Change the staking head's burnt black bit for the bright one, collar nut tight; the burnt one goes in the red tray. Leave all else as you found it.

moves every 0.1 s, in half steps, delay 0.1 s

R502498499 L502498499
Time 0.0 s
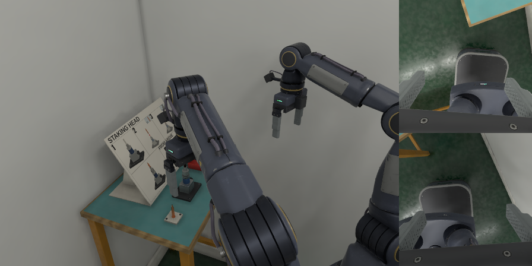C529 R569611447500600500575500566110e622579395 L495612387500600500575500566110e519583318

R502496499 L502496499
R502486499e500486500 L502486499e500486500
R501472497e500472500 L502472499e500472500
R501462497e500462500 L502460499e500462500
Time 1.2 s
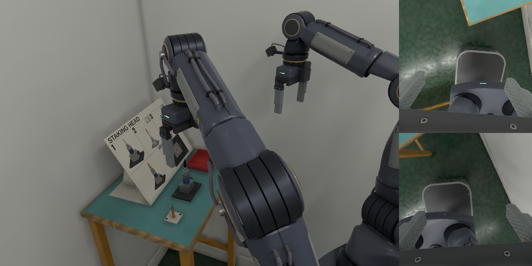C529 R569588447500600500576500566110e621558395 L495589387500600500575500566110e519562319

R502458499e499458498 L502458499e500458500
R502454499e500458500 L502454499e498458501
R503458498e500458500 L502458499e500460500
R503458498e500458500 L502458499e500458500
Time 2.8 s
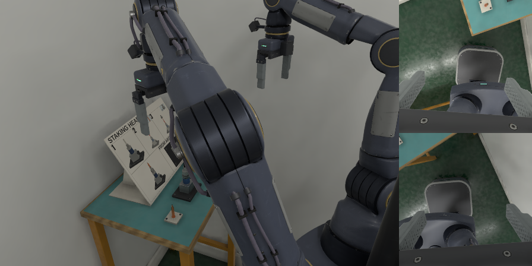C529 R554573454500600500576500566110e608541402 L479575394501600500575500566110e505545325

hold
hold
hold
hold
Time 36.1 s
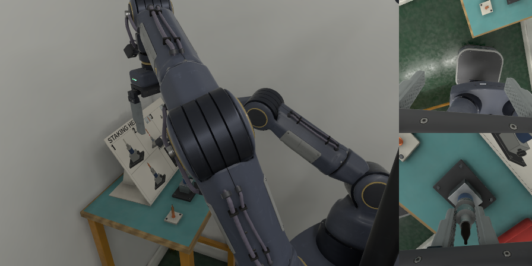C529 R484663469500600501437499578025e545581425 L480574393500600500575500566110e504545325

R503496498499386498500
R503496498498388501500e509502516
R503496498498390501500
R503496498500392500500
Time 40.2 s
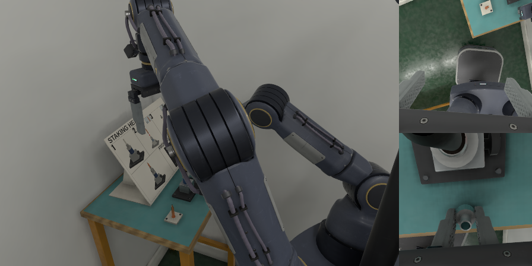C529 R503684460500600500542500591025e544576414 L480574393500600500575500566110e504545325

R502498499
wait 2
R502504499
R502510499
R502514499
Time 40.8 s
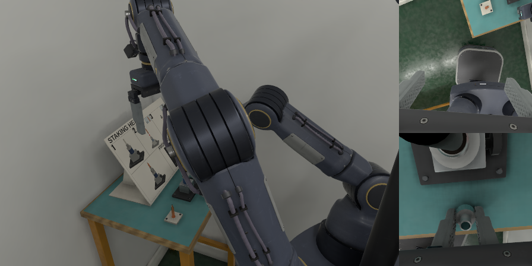C529 R503684460500600500542500591025e543577414 L480574393500600500575500566110e504545325

R502512499500500500513
R503506501
R503502501
hold
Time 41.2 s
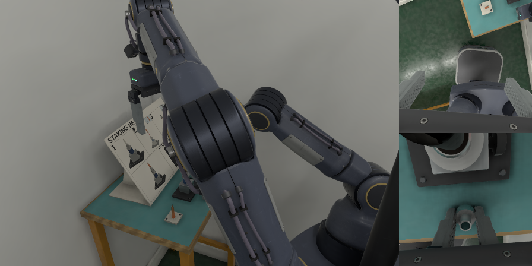C529 R503686460500600500542500591025e543578415 L480574393500600500575500566110e504545325

hold
hold
hold
hold
R502480499
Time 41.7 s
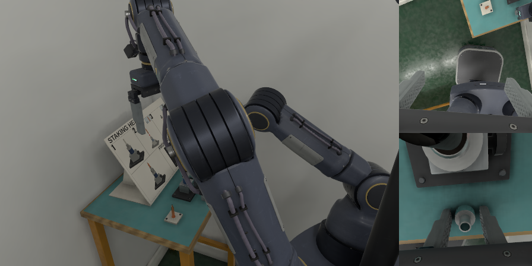C529 R503687460500600500542500591038e543578415 L480574393500600500575500566110e504545325

R502460499
R502438499
R502422499
R495412503
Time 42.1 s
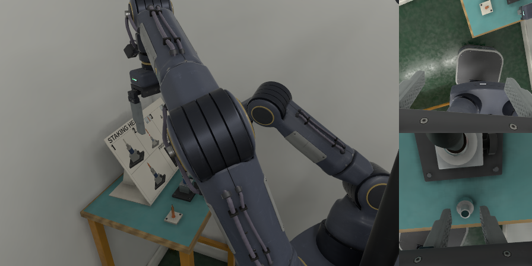C529 R503675460500600500542500591038e547571413 L480574393500600500575500566110e504545325

R486414507500500500494
R469432514e499502498
R453454523e481526511
R443480527e470544523
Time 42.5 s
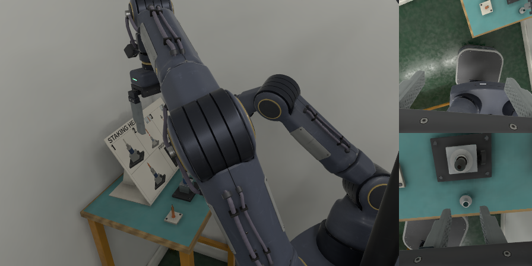C529 R496660463500600500542500591035e548571412 L480574393500600500575500566110e504545325

R442494528
R451500524
R464500518
R480500509
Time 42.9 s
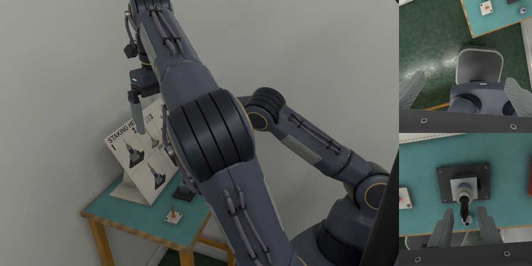C529 R485659468501600500542500591032e542581418 L480574393500600500575500566110e504545325

R491500504
hold
hold
R502498499501500502475
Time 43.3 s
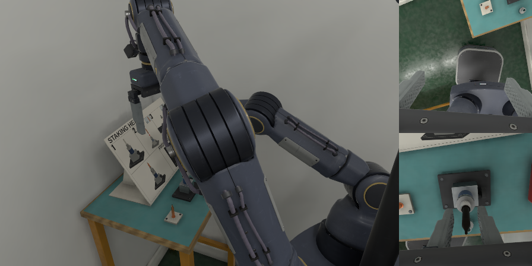C529 R484660469500600500542500591032e542582419 L480574393500600500575500566110e504545325

hold
hold
hold
hold
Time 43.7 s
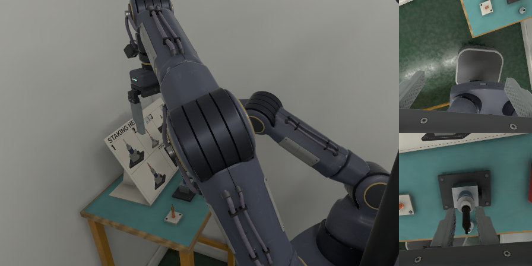C529 R484659469500600500542500591012e542582419 L480574393500600500575500566110e504545325

hold
hold
hold
R503480498500500500497
R503460498
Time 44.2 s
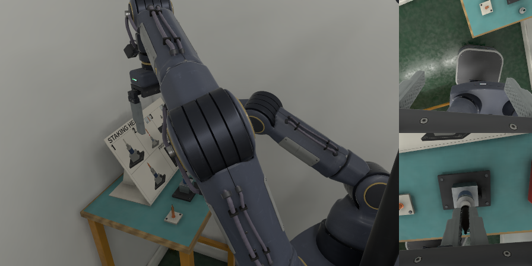C529 R484658469500600500542500591009e542581419 L480574393500600500575500566110e504545325

R502446499
R503446505501500502500
R514462539505500511500
R527488574509500520500
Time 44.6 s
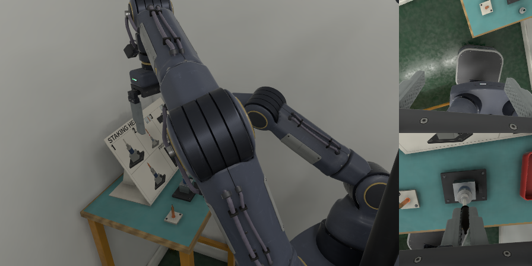C529 R485648472497600502542500591009e545577420 L480574393500600500575500566110e504545325

R534506598512500528500
R533514601514500531500e538482537
R534520605517500535500e539488543
R531528602518500536500
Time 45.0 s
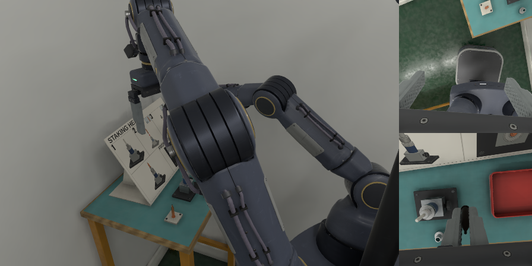C529 R491651493475596512542500591009e554573428 L480574393500600500575500566110e504545325

R528546594517500539500
R522560582518500541500
R518574568520500540500
R513576551519500538500
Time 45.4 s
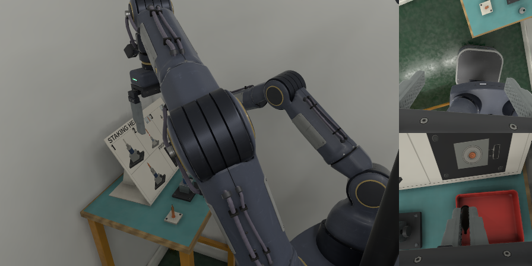C529 R496664512449583523542500591009e565575443 L480574393500600500575500566110e504545325

R509564535514500531500
R508542522510502522500
R503520508
hold
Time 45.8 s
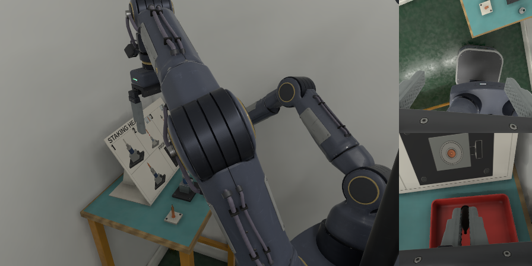C529 R497674518437571530543500590009e577583456 L480574394500600500575500566110e504545325

R499498498
hold
R502502499
R501514497
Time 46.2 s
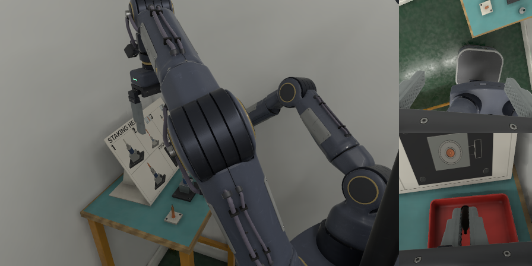C529 R497674518437571530543500590009e577583456 L480574393500600500575500566110e504545325

R501526497
R502530499
R502528499
R502522499
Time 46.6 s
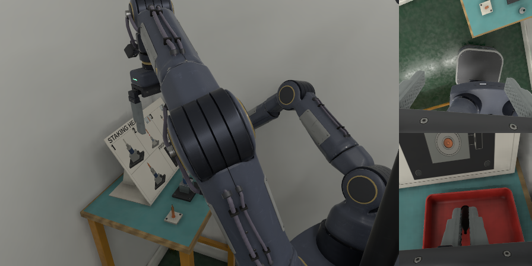C529 R497680517437571530543500590009e578587459 L480574393500600500575500566110e504545325

R502516499501500502519
hold
hold
R501500497
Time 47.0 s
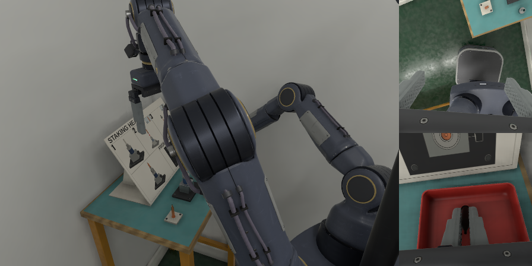C529 R497682518436571530543500590015e579589460 L480574393500600500575500566110e504545325

hold
hold
hold
hold
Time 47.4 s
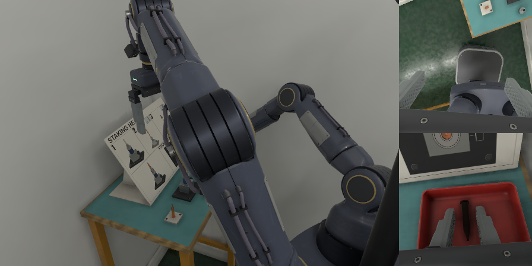C529 R497683517436571530543500590028e579589460 L480574393500600500575500566110e504545325

hold
R502480499498500494500
R503460498495500489500
R502434496491500484500
R505420494489500476500
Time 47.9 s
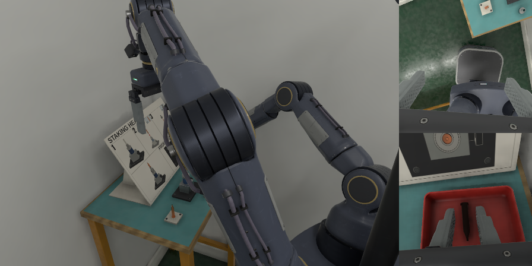C529 R497677517440575528542500591028e572583453 L480574393500600500575500566110e504545325

R499408477488500472500
R491416455488500472500
R481432433489500474500e450470427
R476450415489500476500e453476428
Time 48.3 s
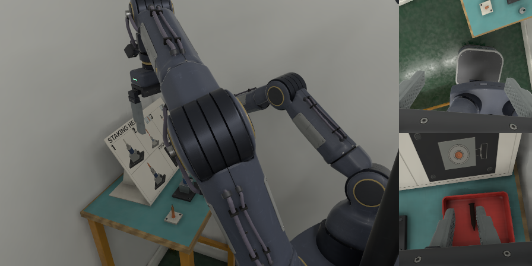C529 R496660511455587521542500591028e561574438 L480574393500600500575500566110e504545325

R471464408490500478500
R470466404491500480500
R470470404491500480500
R471474401491500480500
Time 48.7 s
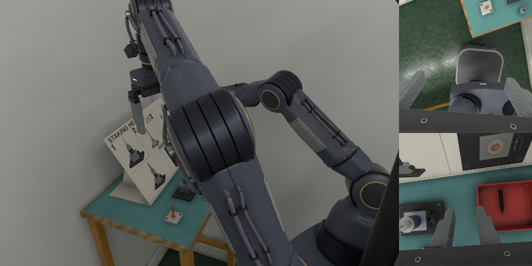C529 R490652491469594514542500591028e554570424 L480574393500600500575500566110e504545325

R471484398491500480500
R470492397492500481500
R471498398490500482500
R474500399490500482500
